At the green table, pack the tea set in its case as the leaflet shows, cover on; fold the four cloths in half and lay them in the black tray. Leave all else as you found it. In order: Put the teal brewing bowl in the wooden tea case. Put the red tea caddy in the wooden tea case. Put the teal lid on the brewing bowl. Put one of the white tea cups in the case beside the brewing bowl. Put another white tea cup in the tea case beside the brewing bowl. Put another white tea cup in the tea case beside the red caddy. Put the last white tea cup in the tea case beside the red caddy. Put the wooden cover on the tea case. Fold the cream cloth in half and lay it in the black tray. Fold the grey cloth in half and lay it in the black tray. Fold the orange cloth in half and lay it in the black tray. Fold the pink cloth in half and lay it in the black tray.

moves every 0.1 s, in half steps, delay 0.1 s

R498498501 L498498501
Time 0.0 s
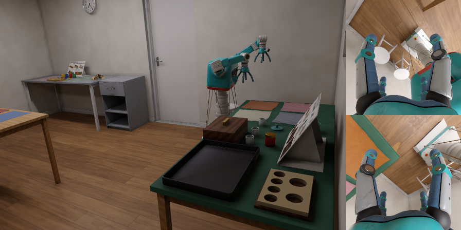C517 R652613849500600501540499592126t500427623i572500623m500572623r428500623e586572821 L713581918501600501460501409126t500573623i573500623m500427623r427500623e718545988

B500500498
B500500493
R500496500 L500496500 B500500486
B500500478
R496498501 B500499472
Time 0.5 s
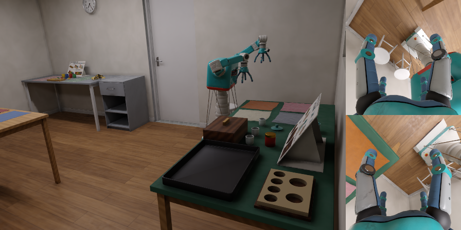C517 R649613848500600501543499590126t500427623i572500623m500572623r428500623e582572823 L712581915500600501456501410126t500573623i573500623m500427623r427500623e719545985

B500498466
L498498499 B500497460
B500496455
B500494450
R498496499 L500498500 B500493444
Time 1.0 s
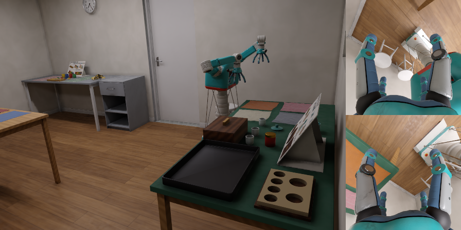C517 R633613847500600501555499583126t500427623i572500623m500572623r428500623e566572830 L705581904501600501445501417126t500573623i573500623m500427623r427500623e721545974

B500491441
B500489438
L501498498 B501487432
L499498498 B501485429
B501482428
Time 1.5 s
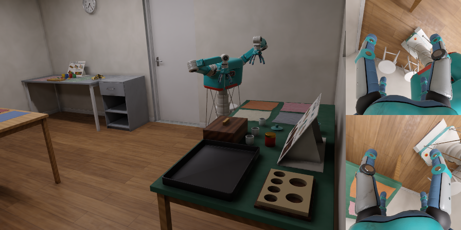C517 R605613849500600501574499567126t500427623i572500623m500572623r428500623e537571849 L689581887501600500426501433126t500573623i573500623m500427623r427500623e722545952

L499498502 B502480426
B503478421
R498500499 B504475422
B505473424
B505470430
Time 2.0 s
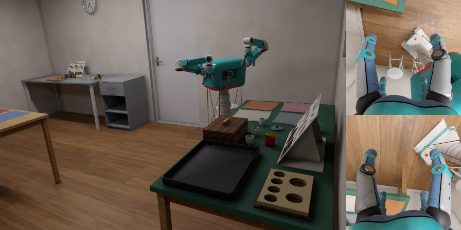C517 R569613864500600501593499537126t500427623i572500623m500572623r428500623e502571890 L660581870501600500407501463126t500573623i573500623m500427623r427500623e713545916

B505468435
R500498500 B504466434
B504464433
L498500501 B501502513
B504506534
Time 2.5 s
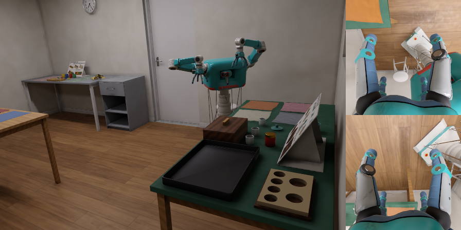C517 R552613872501600500597499524126t500427623i572500623m500572623r428500623e492571908 L644581866502600500403502476126t500573623i573500623m500427623r427500623e704545904

R512496495 L511502497 B503507531
hold
R489498510 L485492511
R498496506
hold
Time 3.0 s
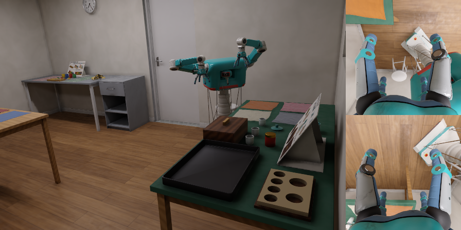C517 R559613868500600501596499529126t500427623i572500623m500572623r428500623e495571900 L650582866501600500404501471126t500573623i573500623m500427623r427500623e707545907

R498498499
hold
hold
hold
hold
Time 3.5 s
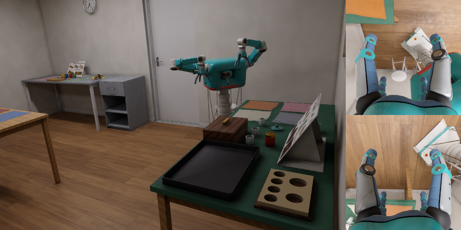C517 R559613867500600501596499530126t500427623i572500623m500572623r428500623e495571900 L651582865501600500404501471126t500573623i573500623m500427623r427500623e707545908

B500500500
hold
hold
hold
hold
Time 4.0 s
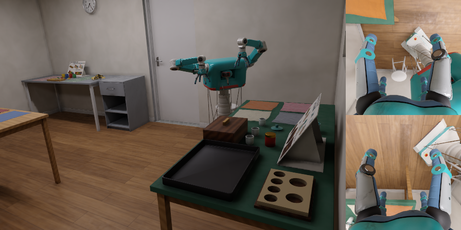C517 R559613867500600501596499530126t500427623i572500623m500572623r428500623e495571900 L651582865501600500404501471126t500573623i573500623m500427623r427500623e707545908

hold
B500500504
B500500508
B500500509
B500501507
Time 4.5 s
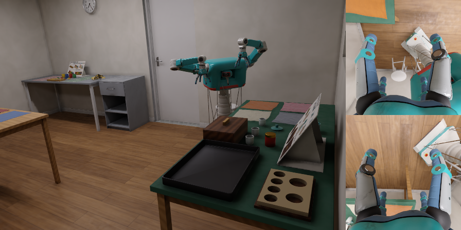C517 R561613866500600501595499531126t500427623i572500623m500572623r428500623e496571898 L652582866501600500405501469126t500573623i573500623m500427623r427500623e708545909

B503500498
B514500495
B528500495
B536499490
B535499488
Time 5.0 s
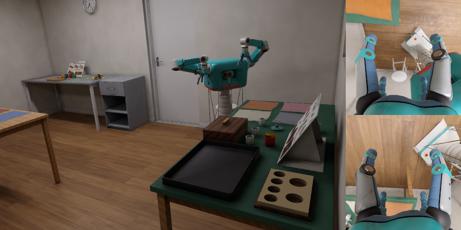C517 R566613854500600501594499533126t500427623i572500623m500572623r428500623e501571885 L658582855501600500405501468126t500573623i573500623m500427623r427500623e713545900

B525499488
B511499487
B504498485
B504497481
L501500498 B506497470
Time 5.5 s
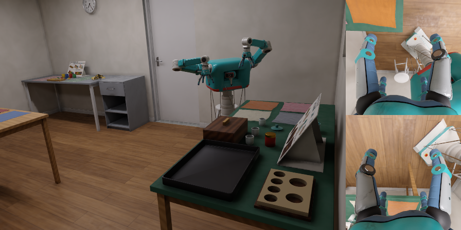C517 R565613851500600501596499529126t500427623i572500623m500572623r428500623e501571883 L656581849501600500404501471126t500573623i573500623m500427623r427500623e713545892

R499500498 B507496460
R498498501 L498498499 B508495451
B510493444
L498498499 B512491440
B513489438
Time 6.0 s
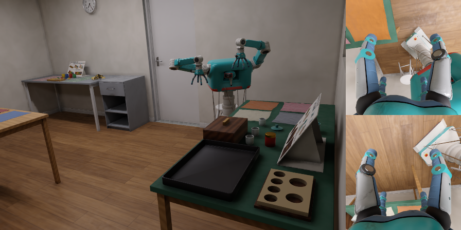C517 R549613862501600501599499510126t500427623i572500623m500572623r428500623e494571903 L639582842501600500400501490126t500573623i573500623m500427623r427500623e704545875

B513487441
R500498500 B513485445
B513482446
B513480446
B512478449
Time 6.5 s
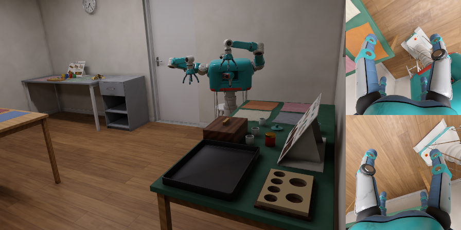C517 R531613881501600501598499481126t500427623i572500623m500572623r428500623e490571937 L610582836501600500402501520126t500573623i573500623m500427623r427500623e683545849

B510476454
B509474461
B507471470
B505470478
B503468489
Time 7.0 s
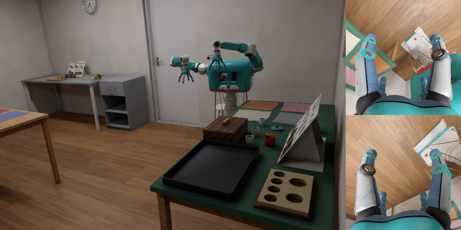C517 R520613900501600500590499457126t500427623i572500623m500572623r428500623e496571967 L587582837501600499410501543126t500573623i573500623m500427623r427500623e657545830

B500467500
B498466508
R501496502 B498466505
B503466502
L500498500 B510466502
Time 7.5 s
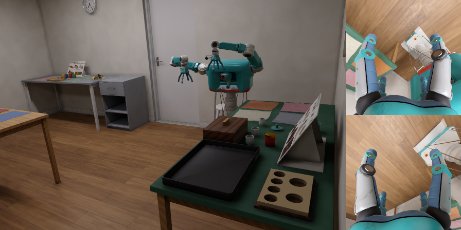C517 R519613900501600500590499456126t500427623i572500623m500572623r428500623e495571967 L585582836501600499410501544126t500573623i573500623m500427623r427500623e656545828

B518466513
R501498496 B525467519
B531467521
B537468522
B542469522
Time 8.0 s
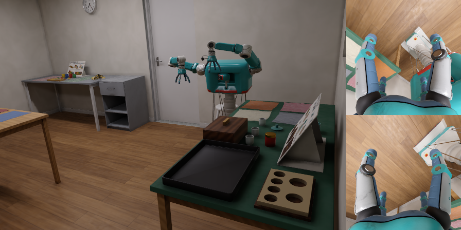C517 R512613890501600500589499454126t500427623i572500623m500572623r428500623e491571960 L576582824501600499412501547126t500573623i573500623m500427623r427500623e647545816

B547470522
B553471522
B557472523
B560473523
B564474523
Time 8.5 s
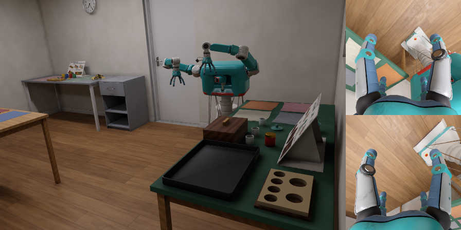C517 R498613864501600500589499454126t500427623i572500623m500572623r428500623e478571935 L562582798501600499412501547126t500573623i573500623m500427623r427500623e634545792

B567475523
B568477523
R502498501 B570478523
B570479523
L502498501 B571480523
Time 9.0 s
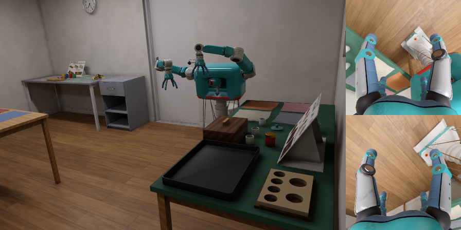C517 R480613830501600500589499454126t500427623i572500623m500572623r428500623e460571902 L544582765501600499412501547126t500573623i573500623m500427623r427500623e616545758

B571482524
B568483524
B568484524
B565485524
B561487524
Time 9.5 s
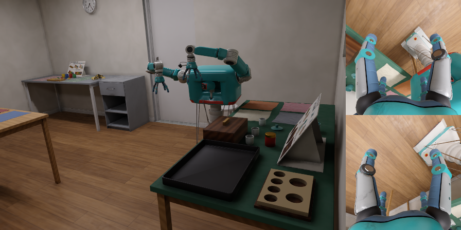C517 R460613793501600501589499454126t500427623i572500623m500572623r428500623e438571861 L524582727501600500412501547126t500573623i573500623m500427623r427500623e594545718

B559488524
B555489524
B549489524
B544490524
B539491524
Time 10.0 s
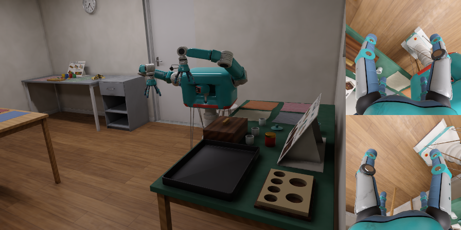C517 R447613767501600500589499454126t500427623i572500623m500572623r428500623e425571836 L511582702501600500412501547126t500573623i573500623m500427623r427500623e581545692

B534491524
B528492524
B521492525
B514492525
L503496503 B507493521
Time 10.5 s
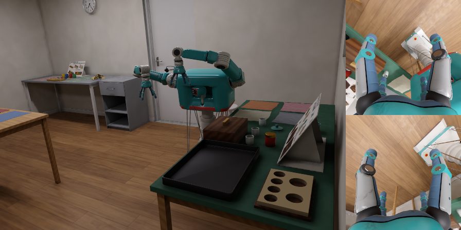C517 R440613754501600500589499455126t500427623i572500623m500572623r428500623e418571823 L505582689501600500411501546126t500573623i573500623m500427623r427500623e575545681

hold
L501496504
hold
R501498502
hold
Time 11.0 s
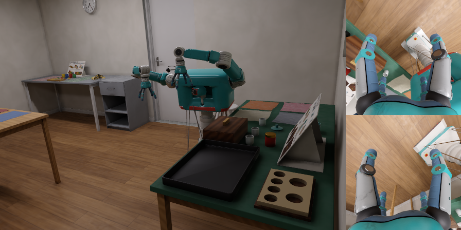C517 R441613750501600500590499457126t500427623i572500623m500572623r428500623e416571817 L507582687501600499410501543126t500573623i573500623m500427623r427500623e578545680

hold
hold
L522500493500492500500t500492500i492500500m500508500r508500500 B500500500
L548502483500484500500t500488500i488500500m500512500r512500500
L573506472500478500500t500489500i489500500m500511500r511500500
